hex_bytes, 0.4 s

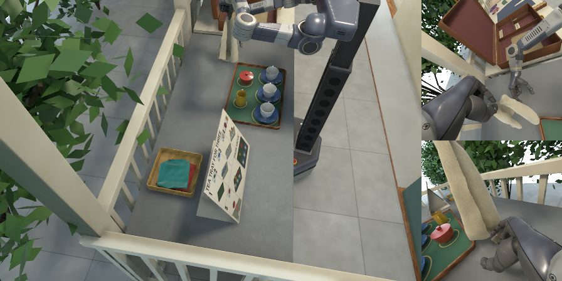R 158 1193 1569, 26 61 -74, -94 0 -33, 37, tips 15 11 124, 15 83 125, 6 44 74, -10 40 66, -22 39 59. L 102 957 1519, 2 100 -8, 25 -8 -96, 0, tips 16 -40 123, 17 -55 124, 7 -45 63, -10 -43 56, -22 -42 51. Base. Camera 1270, 0 82 57, 100 0 0

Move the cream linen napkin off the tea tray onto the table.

8148EF82F8008008009CD800800800800800800800800800800800800800800800800800800800800800FFF800800800800800800800800800800800800800800800800800800
